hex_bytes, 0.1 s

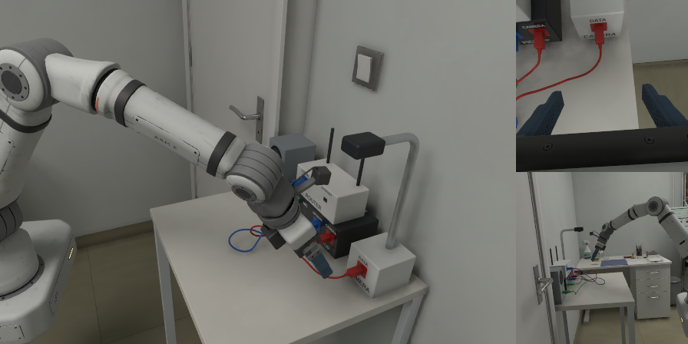R 113 467 549, 47 85 23, 44 0 -90, 93. Camera 605, 2 48 88, 100 -4 0

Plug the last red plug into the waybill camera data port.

7E28017DC7F77FC7FC000
